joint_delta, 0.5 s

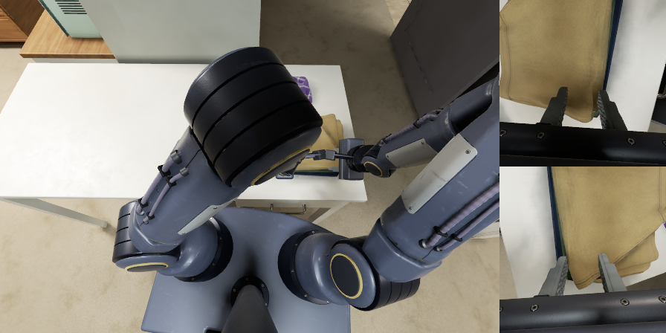R joints -18 29 -34 137 -63 -14 -47, 377 -207 906, 38 20 -90, 91 12 41, 40. L joints -72 54 -29 123 -61 6 28, 356 -54 908, 42 -8 -90, -90 -13 -41, 40. Torso joints 566. Base. Head 9 66. Camera 31 7 1557, 40 6 -91, 15 -99 0

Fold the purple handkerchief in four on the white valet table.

R900446999449496781480500 L682420669470552616357500 B500500500 E499500
